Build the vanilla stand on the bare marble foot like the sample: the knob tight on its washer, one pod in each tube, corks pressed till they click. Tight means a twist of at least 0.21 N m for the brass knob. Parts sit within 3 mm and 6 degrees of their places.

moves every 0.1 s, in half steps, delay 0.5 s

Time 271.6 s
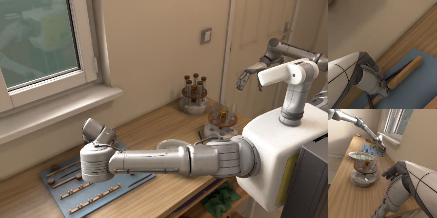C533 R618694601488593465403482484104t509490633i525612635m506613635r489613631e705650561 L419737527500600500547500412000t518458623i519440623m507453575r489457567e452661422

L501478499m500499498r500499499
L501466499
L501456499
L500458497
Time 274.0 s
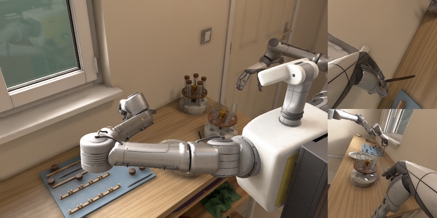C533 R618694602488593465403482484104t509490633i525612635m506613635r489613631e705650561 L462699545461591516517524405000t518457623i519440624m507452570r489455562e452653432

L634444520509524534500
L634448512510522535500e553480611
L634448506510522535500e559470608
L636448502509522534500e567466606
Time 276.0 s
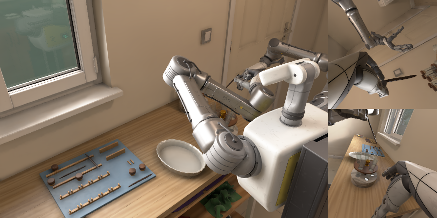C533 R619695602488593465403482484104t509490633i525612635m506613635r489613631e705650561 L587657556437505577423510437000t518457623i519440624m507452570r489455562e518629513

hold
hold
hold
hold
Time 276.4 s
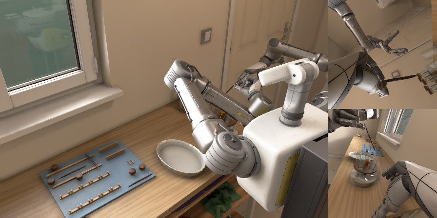C533 R618694602488593465403482484104t509490633i525612635m506613635r489613631e705650561 L587662556437505578423510437000t518457623i519440624m507452570r489455562e519632514

L496498496
hold
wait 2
L494496503496496496500
L486494511489492489500
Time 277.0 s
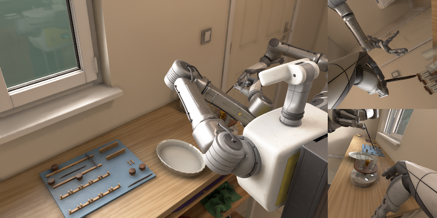C533 R619695602488593465403482484104t509490633i525612635m506613635r489613631e705650561 L587662556437505578423510437000t518457623i519440624m507452570r489455562e519632513

L470492524477486478500
L456488536469482469500
L447484543463478463500e446514481
L447484546462478462500e452510481
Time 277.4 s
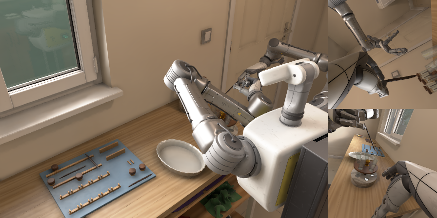C533 R619694602488593465403482484104t509490633i525612635m506613635r489613631e705650561 L586662557437506577424511436000t518457623i519440624m507452570r489455562e518632513

L448486544463478463500
L451490541466480466500
L465500527476486476500
L480506514487492487500
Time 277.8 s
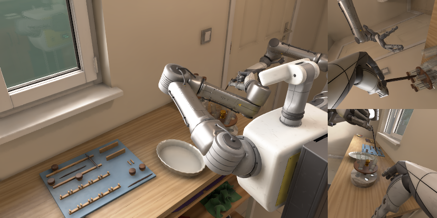C533 R618694602488593465403482484104t509490633i525612635m506613635r489613631e705650561 L577661565432539562436510423000t518457623i519440624m507452570r489455562e509635511

L493504504496498496500
L499500499
hold
hold
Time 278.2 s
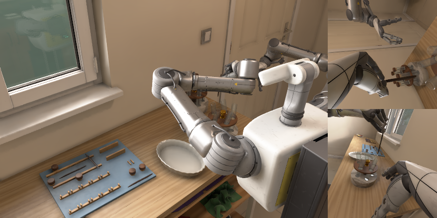C533 R618695602488593465403482484104t509490633i525612635m506613635r489613631e705650561 L569661571435563543447504415000t518457623i519440624m507452570r489455562e503638508

L499502496501500499500
L497508494501500496500
L497516494500500494500
L494522494500500494500
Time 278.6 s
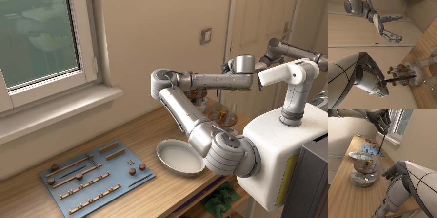C533 R619694602488593465403482484104t509490633i525612635m506613635r489613631e705650561 L568662572436565541448503414000t518457623i519440624m507452570r489455562e502639508

L496530496
L499536496500500497500
L501548496
L501556499
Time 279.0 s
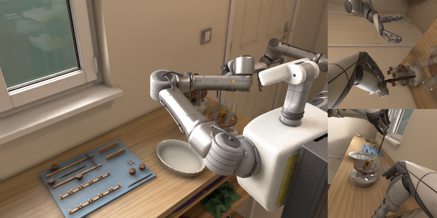C533 R618694602488593465403482484104t509490633i525612635m506613635r489613631e705650561 L568665572438567541448505414000t518457623i519440624m507452570r489455562e501641508

L500564497e503538503
L500564497e499534501
L499562496
L500556497
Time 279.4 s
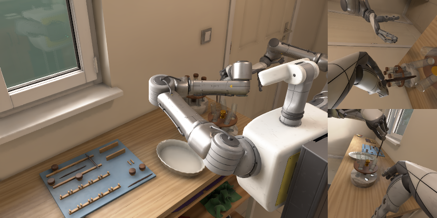C533 R618694602488593465403482484104t509490633i525612635m506613635r489613631e705650561 L568672572439568541449506414000t518457623i519440624m507452570r489455562e500646508

L500542497
L500530497
L500514497
hold
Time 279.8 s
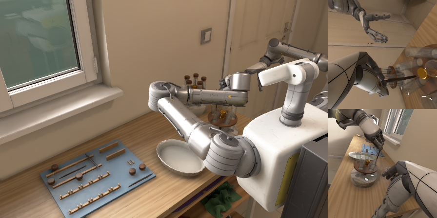C533 R618694602488593465403482484104t509490633i525612635m506613635r489613631e705650561 L568687572439568541449506414000t518457623i519440624m507452570r489455562e500654508

L499500496
hold
Lt500495498i501504498
Lt500498499i500502499
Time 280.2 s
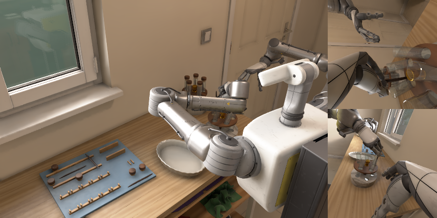C533 R618695602488593465403482484104t509490633i525612635m506613635r489613631e705650561 L568692572439568541449506414000t518457623i519440624m507452570r489455562e500658508

Lt500501500i500499500
L499498499
Lt500502500i500498500
Lt499504500i499497500m500501503r500501503
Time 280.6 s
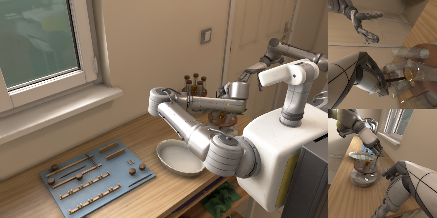C533 R619694602488593465403482484104t509490633i525612635m506613635r489613631e705650561 L568692572439568541449506414000t518457623i519440624m507452570r489455562e500659508

Lt499506500i499495500m500501505r500501506
Li499497500m500501508r500501506
Li500499500r500501505
Lm500500505
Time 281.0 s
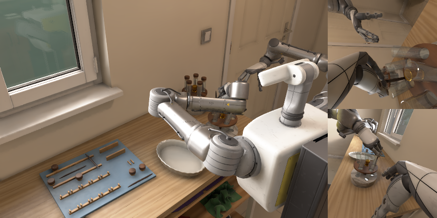C533 R618695602488593465403482484104t509490633i525612635m506613635r489613631e705650561 L568692572439568541449506414000t518458623i519438624m507452570r489455562e500659508

Lr500500502
hold
hold
Lm500500501r500500501
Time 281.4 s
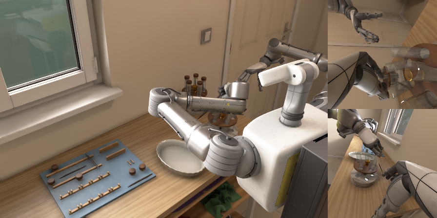C533 R618694602488593465403482484104t509490633i525612635m506613635r489613631e705650561 L568692572439568541449506414004t517464623i518434624m507453577r490456569e500659508

hold
hold
hold
L491482494t500501499i500499499
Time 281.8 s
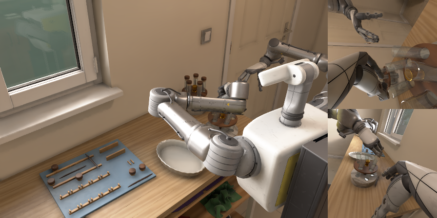C533 R618694602488593465403482484104t509490633i525612635m506613635r489613631e705650561 L568692572439568541449506414004t517464623i519434624m507453579r490456571e500659508

L477468489499502499500
L438472472493504493500i500499500
L398488455490504487500t500501500e395502424
L371508446487504485500e376508395
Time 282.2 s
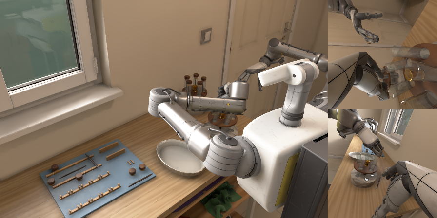C533 R618695602488593465403482484104t509490633i525612635m506613635r489613631e705650561 L568692572439568541449506414004t517464623i519434624m507453580r490456572e500659508

L364520444486506483500
L365526446484506485500
L367528447484506485500
L367528447486506486500
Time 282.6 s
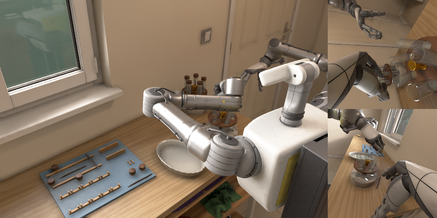C533 R619695602488593465403481484104t509490633i525612635m506613635r489613631e705650561 L557688567443572540447505415005t517465622i519433624m507453580r490456572e487657500

L365528446487506485500e432484343
L364526444486506483500
L362526446486506483500
L365526446486506483500
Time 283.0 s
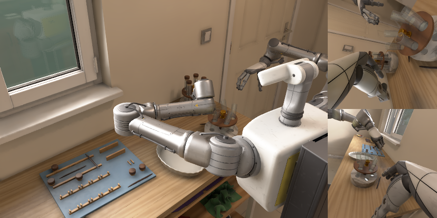C533 R618694602488593465403482484104t509490633i525612635m506613635r489613631e705650561 L530693556453581534443502418006t517465622i519433624m507453580r490456572e464660472

L367528447486506486500
L365526449486506486500
L365528449484504485500
L365528446484504485500
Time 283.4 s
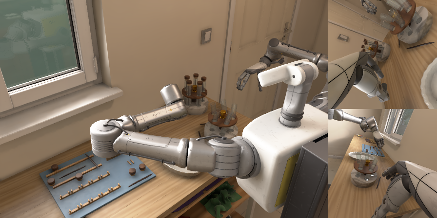C533 R618694602488593465403482484104t509490633i525612635m506613635r489613631e705650561 L502700545464589528440501420006t517466622i519433624m507453580r490456572e453655440

L365530446484506485500
L368528446484508485500
L370528447486508483500e497516509
L371530449484506485500e495524528
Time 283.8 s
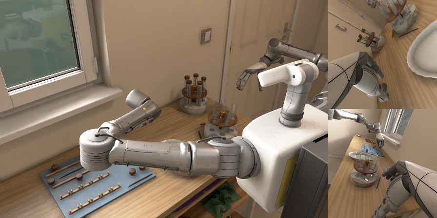C533 R618694602488593465403482484104t509490633i525612635m506613635r489613631e705650561 L475706535475595520436500423006t517466622i519433624m507453580r490456572e452648421

L371530449486506486500e493530544
L378532453484506487500
L392534458486506489500
L422542468489506492500
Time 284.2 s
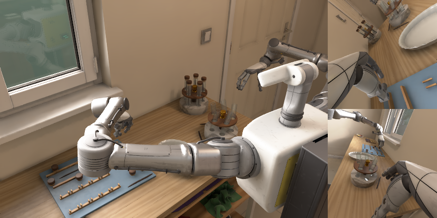C533 R618694602488593465403482484104t509490633i525612635m506613635r489613631e705650561 L444713522489599511433501426006t517466622i519433624m507453580r490456572e453648416

L452546478491504494500
L480540489
L497528497
L504512499
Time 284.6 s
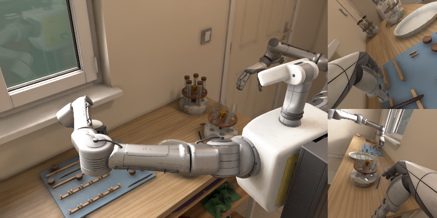C533 R618694601488593465403482484104t509490633i525612635m506613635r489613631e705650561 L422719514498600503430501428006t517466622i519433624m507453580r490456572e452655426

L504504499
hold
hold
hold
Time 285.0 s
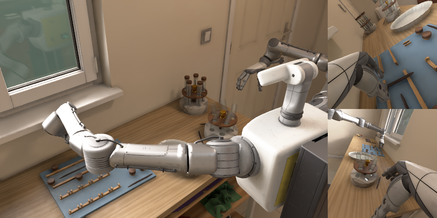C533 R618694601488593465403482484104t509490633i525612635m506613635r489613631e705650561 L416727511501600500429501430006t517466622i519433624m507453580r490456572e452661432

hold
L504498499
L506498500
hold
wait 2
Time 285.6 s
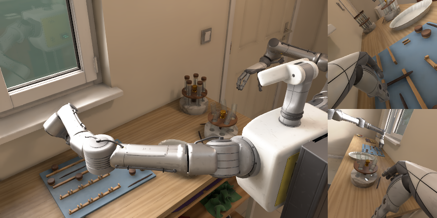C533 R618694601488593465403482484104t509490633i525612635m506613635r489613631e705650561 L416728511500600500429500430006t517466622i519433624m507453580r490456572e452661433

L501504499
L501512499
L503526497
L503534497500498500500
L503530497e502512513
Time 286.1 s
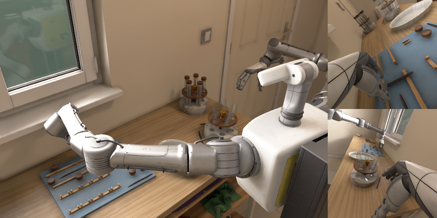C533 R618694601488593465403482484104t509490633i525612635m506613635r489613631e705650561 L416728511500600500429500430006t517466622i519433624m507453580r490456572e452661432

L501520499
hold
hold
L503498497
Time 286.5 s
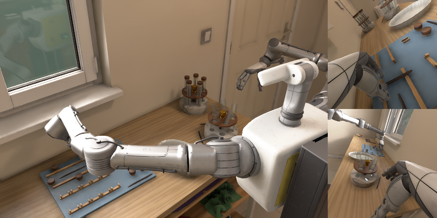C533 R618694602488593465403482484104t509490633i525612635m506613635r489613631e705650561 L416733511501600499429500429006t517466622i519433624m507453580r490456572e452664433

hold
hold
hold
Lt500497500i500504500
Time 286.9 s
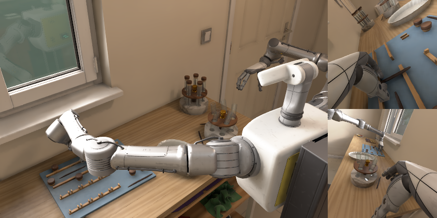C533 R618694601488593465403482484104t509490633i525612635m506613635r489613631e705650561 L416735511500600499429500429006t517466622i519433624m507453580r490456572e452664434

Lt500496500i500505500
Lt501496500i501505500
Lt501496500i501506500
Lt501496500i501505500
Lt500496500i500505499
Lt500499499i500502498
Lt500496498i500505497m500500497r500500497
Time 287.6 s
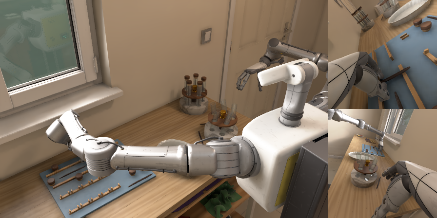C533 R618694601488593465403482484104t509490633i525612635m506613635r489613631e705650561 L416735511500600499429500429001t517463622i519437624m507453580r490456572e452664433

Lt500496498i501505497
Lt500495499m500500496r500500497
Lt500495499m500500497r500500497
Lt500495499m500500497r500500497
Lt500496499m500500497r500500497
